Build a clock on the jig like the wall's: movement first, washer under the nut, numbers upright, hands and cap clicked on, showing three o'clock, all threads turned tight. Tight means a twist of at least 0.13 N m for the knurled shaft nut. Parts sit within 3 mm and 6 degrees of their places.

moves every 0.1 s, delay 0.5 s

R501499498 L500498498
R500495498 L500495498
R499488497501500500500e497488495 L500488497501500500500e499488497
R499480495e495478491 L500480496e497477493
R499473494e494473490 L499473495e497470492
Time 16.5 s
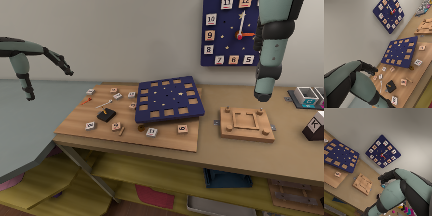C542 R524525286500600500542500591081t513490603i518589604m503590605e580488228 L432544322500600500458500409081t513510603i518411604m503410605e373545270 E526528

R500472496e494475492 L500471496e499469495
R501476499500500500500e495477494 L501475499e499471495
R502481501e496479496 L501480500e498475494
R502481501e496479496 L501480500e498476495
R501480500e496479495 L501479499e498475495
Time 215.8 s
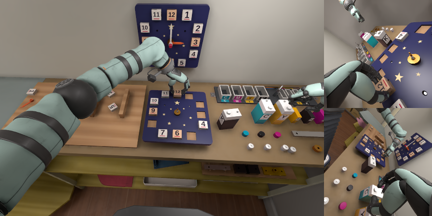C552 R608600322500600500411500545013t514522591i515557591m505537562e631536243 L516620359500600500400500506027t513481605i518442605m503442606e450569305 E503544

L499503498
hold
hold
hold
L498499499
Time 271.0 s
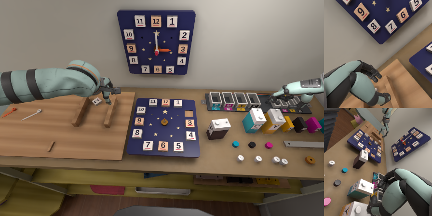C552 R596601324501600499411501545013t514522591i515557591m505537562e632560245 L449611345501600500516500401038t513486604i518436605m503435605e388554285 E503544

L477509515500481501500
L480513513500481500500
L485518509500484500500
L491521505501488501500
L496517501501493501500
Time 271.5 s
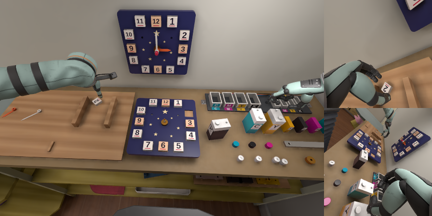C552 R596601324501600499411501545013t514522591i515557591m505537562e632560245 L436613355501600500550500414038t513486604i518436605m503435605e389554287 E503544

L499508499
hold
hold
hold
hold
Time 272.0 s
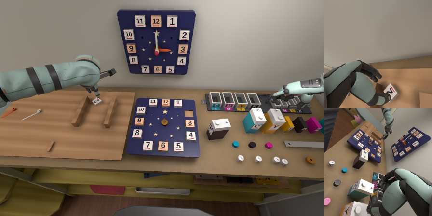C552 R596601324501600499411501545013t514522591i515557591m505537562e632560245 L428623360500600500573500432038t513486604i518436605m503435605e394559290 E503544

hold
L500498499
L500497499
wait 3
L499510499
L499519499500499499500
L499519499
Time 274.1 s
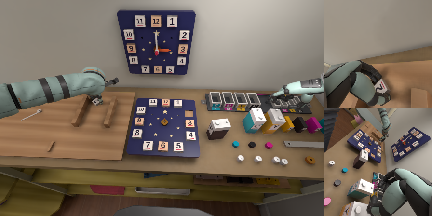C552 R596601324501600499411501545013t514522591i515557591m505537562e632560245 L428633360500600500574500433037t513485604i518436605m503436605e397566291 E503544

Lt501485497i499508498m500502499
L500492498500502500500m500504499
L501481498500505500500i500509498m500505499e495488499
L504474498500510500500t501487497e493484497
L509473496500516500500e491486495
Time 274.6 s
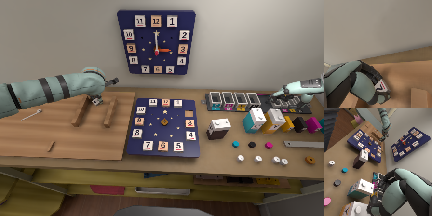C552 R596601324501600499411501545013t514522591i515557591m505537562e632560245 L428633360500600500574500433029t513483604i518441605m503441605e397565291 E503544

L515476495500518500500e493488496
L520480494500519500500
L523483494500519500500
L525488492500519499500
L527491492500519499500
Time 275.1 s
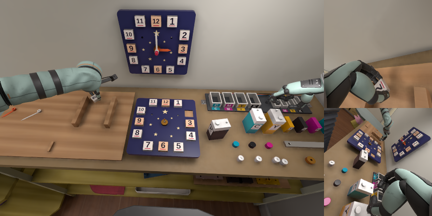C552 R596601324501600499411501545013t514522591i515557591m505537562e632560245 L429625360500600500566500425027t513481604i518441605m503441605e394561290 E503544

L527493492500519500500
L528495492500519500500
L528497491500519499500
L527497491500518499500
L527498492500518500500
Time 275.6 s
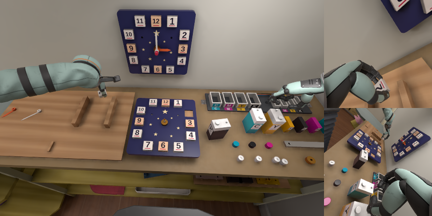C552 R596601324501600499411501545013t514522591i515557591m505537562e632560245 L442616357500600500535500406027t513481604i518441605m503441605e391556288 E503544

L528498492500519500500
L528498491500519499500
L528499491500519499500
L527499492500519500500
L527498492500519500500
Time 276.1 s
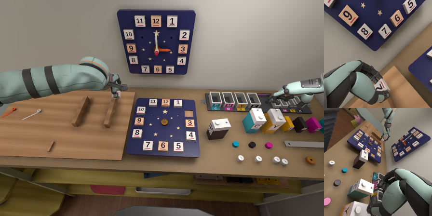C552 R596601324501600499411501545013t514522591i515557591m505537562e632560245 L457614352500600500499500400027t513481604i518441605m503441605e393557290 E503544

L528498492500519499500
L528498492500519499500
L527499491500519500500e514499509
L527499491500519500500
L527498492500519500500
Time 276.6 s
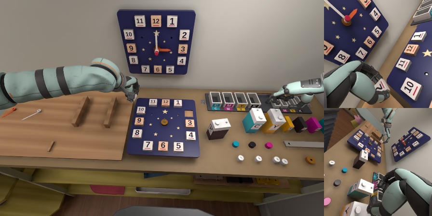C552 R596601324501600499411501545013t514522591i515557591m505537562e632560245 L473615348499600500463500407027t513481604i518441605m503441605e398559293 E503544

L528498491500519499500
L528498491500518499500
L527498492500518500500
L527499492500519500500
L527499491500519500500
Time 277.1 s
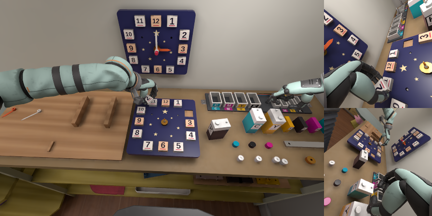C552 R596601324501600499411501545013t514522591i515557591m505537562e632559245 L489614344499600500432500426027t513481604i518441605m503441605e404560297 E503544

L528499491500519499500
L528499491500519499500t500487497
L527500491500519500500
L526501492500519500500
L527502492500519499500
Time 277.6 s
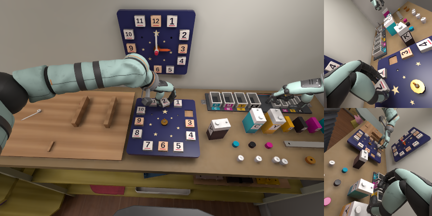C552 R596601324501600499411501545013t514522591i515557591m505537562e632559245 L504615340499600500411499455027t513481604i518441605m503441605e415561302 E503544

L523506493501516499500
L515513494501512500500
L507512496500507500500
L502505498
hold
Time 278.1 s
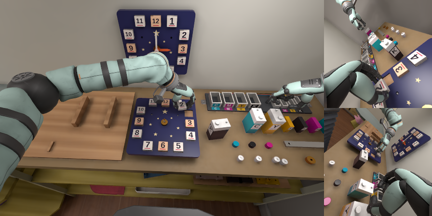C552 R596601324501600499411501545013t514522591i515557591m505537562e632559245 L520615336500600499401499490027t512481604i518441605m503441606e429565305 E503544

L499498499501500500500
hold
hold
L498500498500500499500
L497502498501500498500
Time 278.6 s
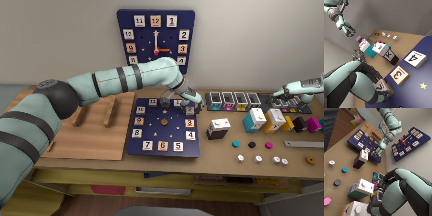C552 R596601324501600499411501545013t514522591i515557591m505537562e632559245 L526620334500600499400500505027t512481604i518441605m503441606e438570305 E503544

L497502498501500498500
L498503499
L499503499
L499502499
hold
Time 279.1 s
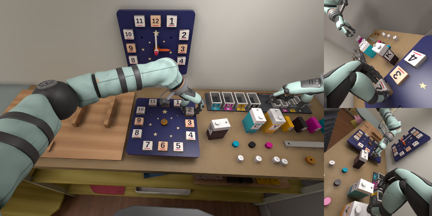C552 R596601324501600499411501545013t514522591i515557591m505537562e632559245 L526621334501600500400501506027t512481604i518441605m503441606e438570305 E503544

hold
hold
hold
Lt501490498i500507498
Lt500497500i500502500m500501500
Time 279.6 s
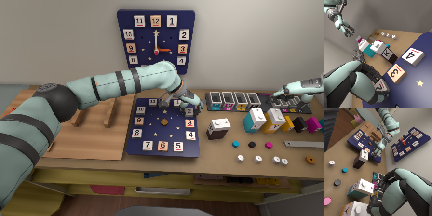C552 R596601324501600499411501545013t514522591i515557591m505537562e632559245 L526623334502600501400502506027t512481604i518442605m503441606e437572304 E503544

Lt500501500i500499500m500499500
Lt500501500i500498500m500498500
Lt500501500i500498500m500498500
Lt500502500i500497500m500497500
Lt500504500i500496500m500496500
Li500497500
Lt500502500i500498500
hold
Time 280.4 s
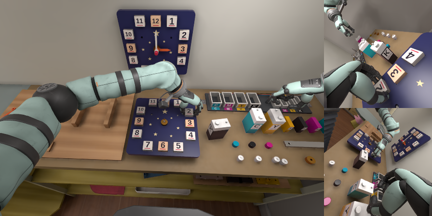C552 R596601324501600499411501545013t514522591i515557591m505537562e632559245 L526623334502600501400502506031t512483604i518440605m503440606e437572304 E503544

L499497499t501500500
L499493499
L499489499
L499486499
L499486499
L499491498
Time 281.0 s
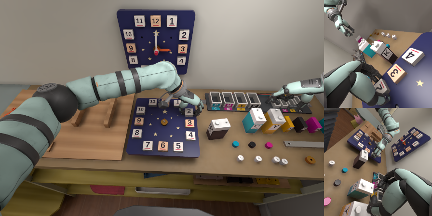C552 R596601324501600499411501545013t514522591i515557591m505537562e632559245 L526623334502600501400502506038t512486604i518436605m503435606e437572304 E503544

hold
hold
hold
Rt500500501i499501502m500500501
Rt500495507i499508509m500500510
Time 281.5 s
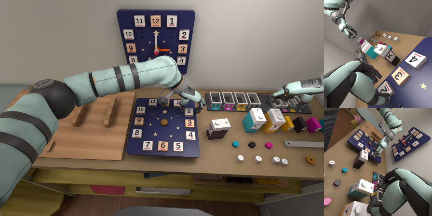C552 R596601324501600499411501545013t514522591i515557591m505537562e632559245 L526618334502600501400502506038t513486604i518436605m503435606e437570305 E503544

Rt500483513i500520514m499512529
Rt501474512i502526511m498531539
Rt499473506i504522504m499549533
Rt498482501i503511500m500538517
Rt498491499i502506499m500525503
Rm500512499
hold
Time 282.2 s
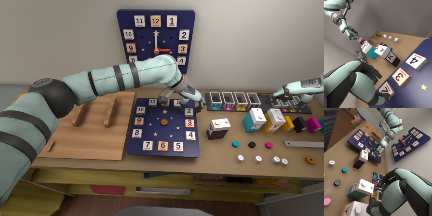C552 R596601324501600499411501545022t515517597i514565601m505537573e632559245 L526617334502600501400502506038t513486604i518436605m503435606e437569305 E503544

R496495498t500505501i500495501m500495500 L499496499t500495500i500505500m500506500
R490490496t500504501m500495500 L499493499
R477489493t500505501i500496500m500495500 L498489499t500495500i500505500m500506500
R462493490500499500500t500506500i501500499m500495500 L498486500500498500500t500496500i500505500m500506500
R452496488i501502499m500495500 L496485501500497500500t500496500i500505500m500506500
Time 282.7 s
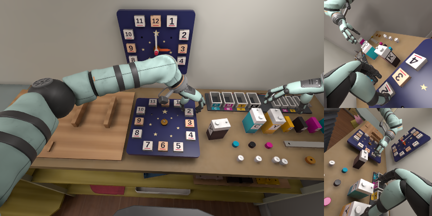C552 R596601324501600499411501545081t513490603i517588605m504585605e632559245 L526617334502600501400502506038t513486604i518436605m503435606e437569305 E503544

R448498487t500505500i501503498m500495500 L492484503500496500500t500496500i500505500m500506500
R448498487500499501500t500505500i500503498m500495500 L487485506500494500500t500496500i500506500m500506500
R448498486t500506500i500503498m500495500 L484488508500494500500t500496500i500506500m500506500
R447499486500499501500i500508498m500495500 L481491510500494500500t500496500i500506500m500506500
R447499486t500505500m500495500 L480494511500493501500t500495500i500506500m500506499
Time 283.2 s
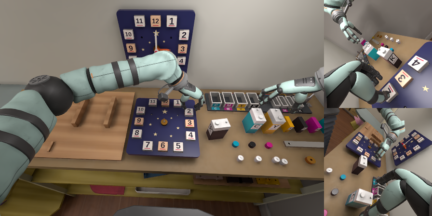C552 R587598322501600499410501545073t513496605i517580607m504582605e632558245 L526614334502600501400502504027t513481604i518441605m503442606e436567306 E503544

R448498487501498500500t500505500m500495500 L480497511500493501500t500495500i500506500m500506499
R448498487t500505500m500495500 L479499511500493500500t500495500i500506500m500505500
R447499486500499501500t500505500m500495500 L480501510499494500500t500495500i499505500
R448499486t500504500m500495500 L481503510499494500500t499495500
R448500487500499501500t500504500m500495500e467514535 L483505509500494500500t499495500
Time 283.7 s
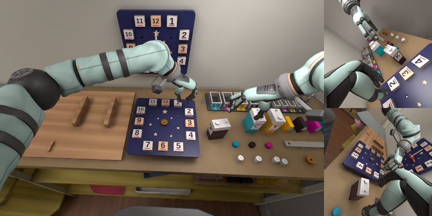C552 R558598315501600499410501543061t513504604i518580607m504574605e629561254 L519607338501600501400502494013t513476605i518450606m503451606e430563306 E503544

R448504486t500504500m500495500e463516534 L486507507500494500500t500495500
R451510487m500495500e462518529 L488509505500495501500t500496499i500502499m500502499
R454517488500499500500t500503500m500495500e461522523 L492511503500496501500t501493497i500504498
R462524489t499503500m500495500 L496511502501496500500t500497498i500502499m500501499
R474531492501499501500m500495500 L498511500501497500500t501496499i500501500
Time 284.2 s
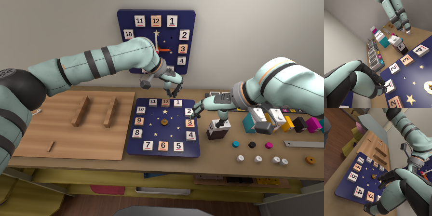C552 R530598308501600500409501542054t513510604i518587605m504567605e618567272 L509608345501600500402501482000t513469605i518457606m503458606e423562304 E503544

R486532495t500503500m500495500 L500510499500498500500t501495499i500501500m501501500
R495527497t500503500m500495500 L501509499
R499519499t500503500m500495500 L500506498
R500508499t500503500m500495500
Rt500503500m500495500 L500499499t501496499m500500499
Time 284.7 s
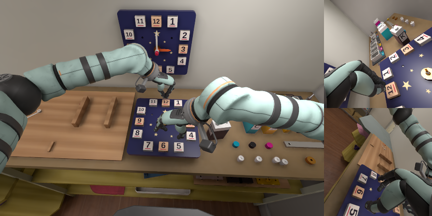C552 R505606302501600499408501540046t513515604i518587605m504560605e597577286 L504614348500600500404500472000t512467604i517460605m503459605e420565303 E503544

Rt500503500m500495500
Rt500503500m499495500
Rt500503500m499495500 Lm500501500
Rt500504500m500494500
Li500502499
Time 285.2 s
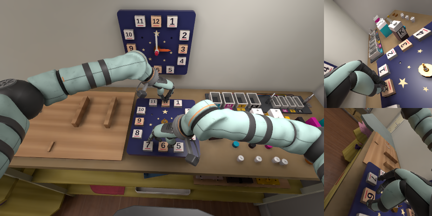C552 R501619301500600500408500539039t513518605i518587605m504552605e594587283 L503619348500600500404500471000t512466605i518459605m504459605e420567302 E503544

R500499499t500504500 L500499499
Lt501497498
Rt500503500 Lt501497499i500501500
Rt500504500
Lt501496499
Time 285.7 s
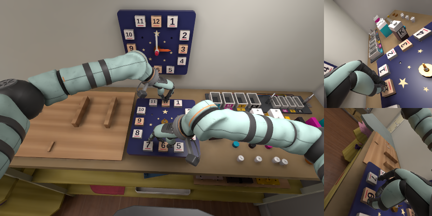C552 R501619301500600500408500539031t513522605i518587605m503545606e594587283 L503619348500600500404500471000t512466605i518458605m504459605e420567303 E503544

Rt500504500
Rt500504500
R500499499t500504500 L499499499
R500503499500499500500t500504500 L499503499
R500507499t499504500 L500507498
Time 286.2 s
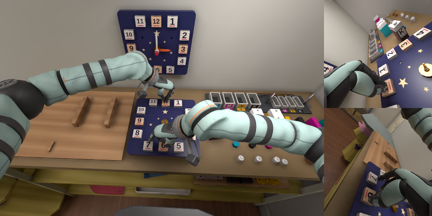C552 R501619301500600500408500539025t513527605i518587605m504542606e594587283 L503619348500600500404500471000t512467605i518459605m504459605e420567303 E503544

R500510499500500500500t499504500 L500510498e503504500
R500512499t500502499i500498501m500499499 L500511499
R500510499t501507497i500494502m500497499 L500509499t501492497i499505498m500502499
Rt502511495i500490502m500495497 Lt502487495i499509496m500503498
Rt503512495i500490502 L499509501t503487495m500504498
